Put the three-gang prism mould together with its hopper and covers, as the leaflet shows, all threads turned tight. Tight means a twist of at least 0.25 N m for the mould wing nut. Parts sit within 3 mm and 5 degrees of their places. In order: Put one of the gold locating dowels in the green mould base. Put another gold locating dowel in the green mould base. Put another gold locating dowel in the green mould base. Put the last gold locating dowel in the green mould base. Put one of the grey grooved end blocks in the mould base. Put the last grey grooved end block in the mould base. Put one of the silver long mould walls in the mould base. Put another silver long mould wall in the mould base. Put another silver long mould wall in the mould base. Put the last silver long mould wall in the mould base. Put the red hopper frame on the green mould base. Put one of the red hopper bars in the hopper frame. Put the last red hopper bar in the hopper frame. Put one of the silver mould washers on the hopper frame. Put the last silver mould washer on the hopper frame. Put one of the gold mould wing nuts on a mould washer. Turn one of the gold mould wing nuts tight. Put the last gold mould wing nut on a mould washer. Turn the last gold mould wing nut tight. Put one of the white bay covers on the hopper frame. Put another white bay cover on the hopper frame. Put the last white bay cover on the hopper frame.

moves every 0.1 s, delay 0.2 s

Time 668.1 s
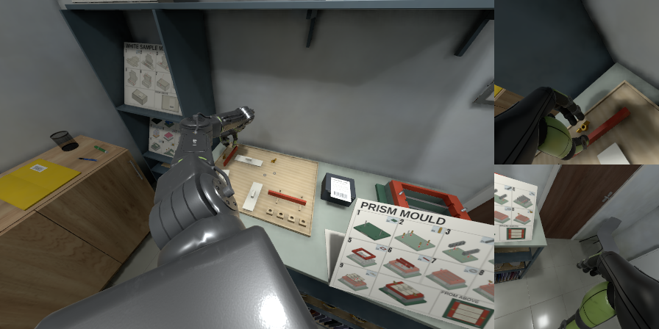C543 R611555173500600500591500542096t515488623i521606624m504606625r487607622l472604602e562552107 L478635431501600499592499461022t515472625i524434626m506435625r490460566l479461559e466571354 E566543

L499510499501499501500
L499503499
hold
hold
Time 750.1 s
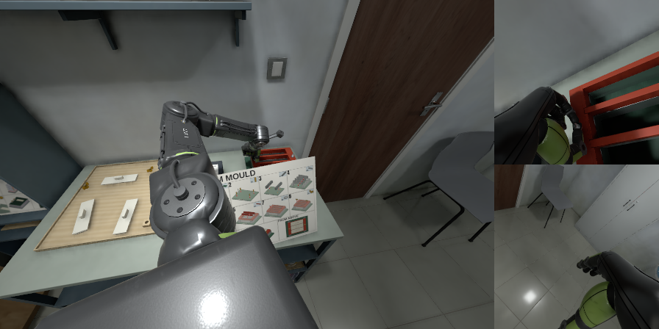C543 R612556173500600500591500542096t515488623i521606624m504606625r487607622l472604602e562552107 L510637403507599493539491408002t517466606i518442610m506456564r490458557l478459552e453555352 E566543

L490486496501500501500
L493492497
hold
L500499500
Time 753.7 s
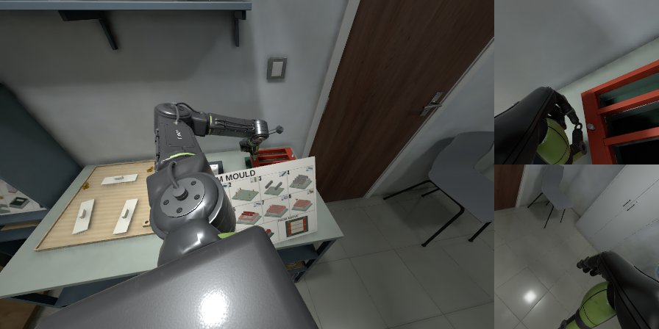C543 R612556173500600500591500542096t515488623i521606624m504606625r487607622l472604602e562552107 L507630403504600495539494408002t517466606i518442610m506456564r490458557l478459552e449556350 E566543

hold
L504502501501500501500
L508504502502500502500
L508506502
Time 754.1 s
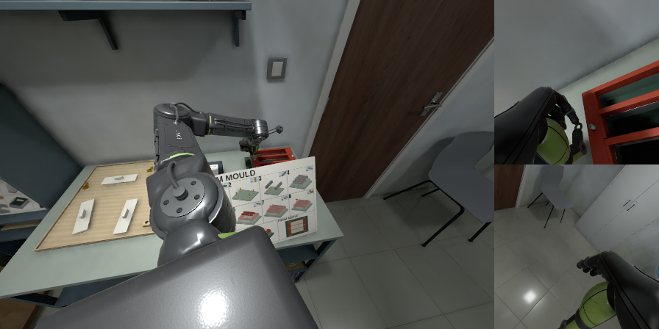C543 R612556173500600500591500542096t515488623i521606624m504606625r487607622l472604602e562552107 L508631403503600495539494408002t517466606i518442610m506456564r490458557l478459552e450556351 E566543

L505506501
L502504500
hold
hold
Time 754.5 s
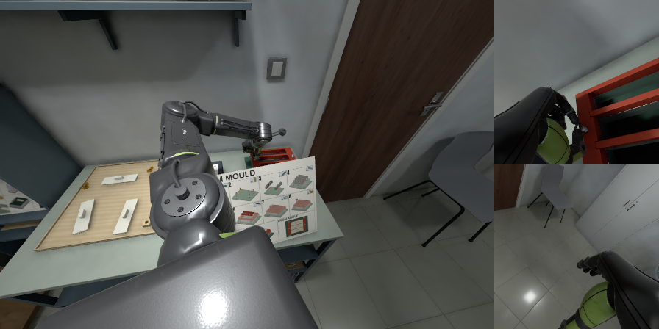C543 R612556173500600500591500542096t515488623i521606624m504606625r487607622l472604602e562552107 L510633404502600496539496408002t517466606i518442610m506456564r490458557l478459552e454555353 E566543

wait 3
L500500499
L500501499
hold
L500500500
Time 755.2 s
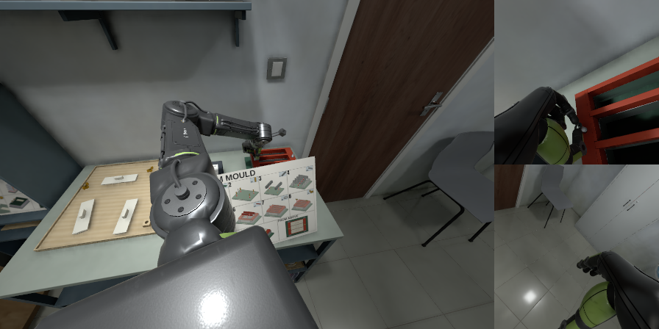C543 R612556173500600500591500542096t515488623i521606624m504606625r487607622l472604602e562552107 L510634404502600496539496408002t517466606i518442610m506456564r490458557l478459552e454555353 E566543

hold
L500500499
hold
hold
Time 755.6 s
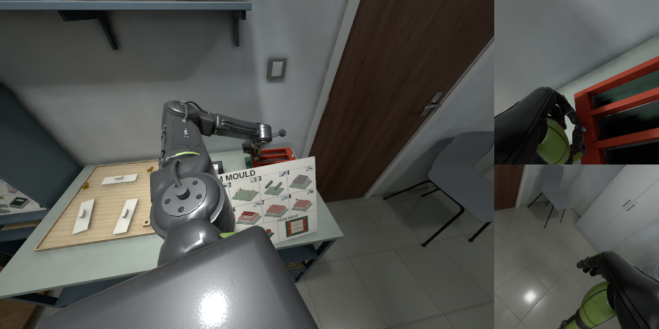C543 R612556173500600500591500542096t515488623i521606624m504606625r487607622l472604602e562552107 L510634404502600496539496408002t517466606i518442610m506456564r490458557l478459552e454555353 E566543

L500500500
hold
L499501499
L499503499
L499504500
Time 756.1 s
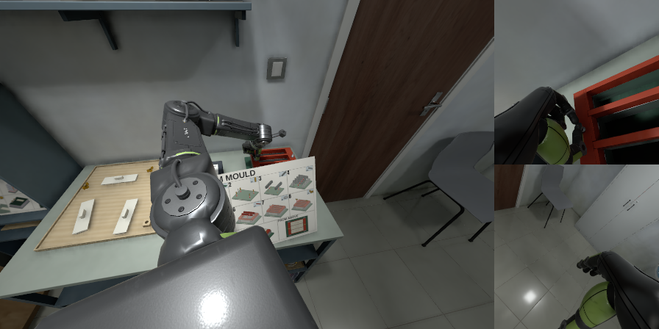C543 R612556173500600500591500542096t515488623i521606624m504606625r487607622l472604602e562552107 L510635404502600496539496408002t517466606i518442610m506456564r490458557l478459552e454555353 E566543

L500503500
L499503500
L499504500
L499504500
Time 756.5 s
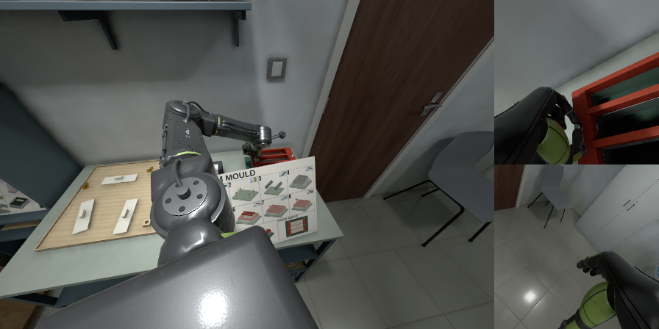C543 R612556173500600500591500542096t515488623i521606624m504606625r487607622l472604602e562552107 L510637404502600496539496408002t517466606i518443610m506456564r490458557l478459552e455555353 E566543

L499504500
L499503500
L500499500
hold
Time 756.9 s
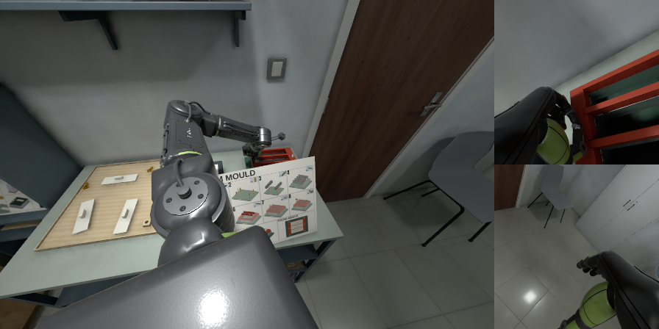C543 R612556173500600500591500542096t515488623i521606624m504606625r487607622l472604602e562552107 L510638404502600497539496408003t517467607i518443609m506456564r490458557l478459552e456555354 E566543

hold
hold
hold
hold
Lt500497498i501505498
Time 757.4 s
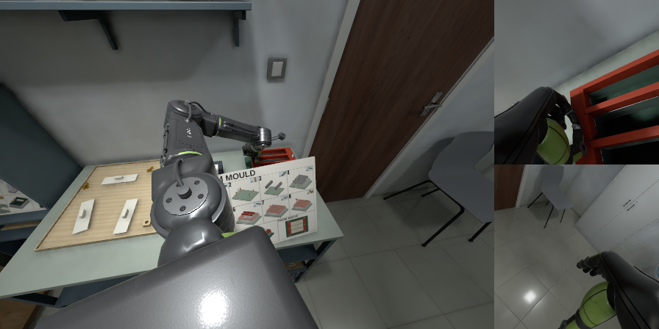C543 R612556173500600500591500542096t515488623i521606624m504606625r487607622l472604602e562552107 L510638404502600496539496408003t517467607i518443609m506456564r490458557l478459552e456555353 E566543

Lt500499499i500501499
Lt500501500i500499500
Lt500504500i500496500
Lt500506500i499493499
L499499499t500506500i499491499m500501505r500500502l500501502
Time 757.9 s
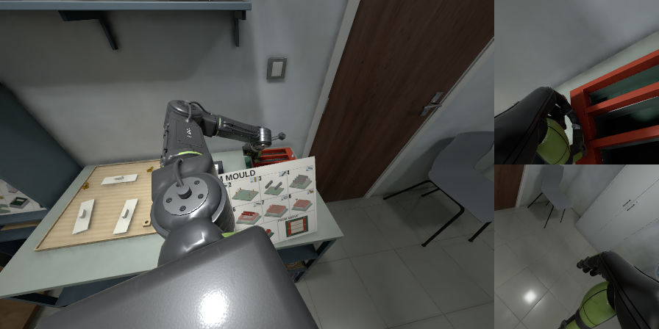C543 R612556173500600500591500542096t515488623i521606624m504606625r487607622l472604602e562552107 L510638404502600496539496408005t517468607i518442609m506456564r490458557l478459552e456555353 E566543

Lt500502500i499494499m500501507r500502506l501503503
Lt500499500i500498499m500501507l501501505
L500497499m500500505r500500504
L500491499i500501500r500500502l500500503
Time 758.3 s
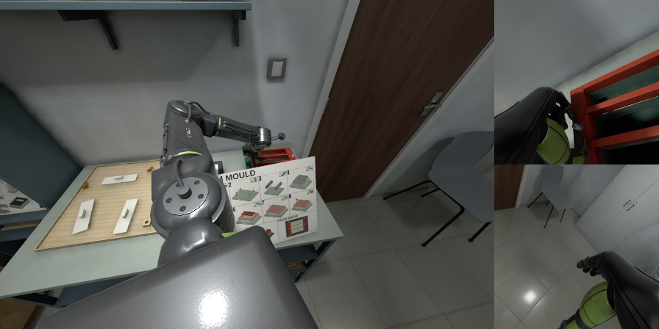C543 R612556173500600500591500542096t515488623i521606624m504606625r487607622l472604602e562552107 L510638404502600496539496408013t517473607i517433608m506457571r490460562l479461556e456555353 E566543

L500486500r500500502l500500502
L500484500r500500502l500500502
L500485499r500500502
L500490499
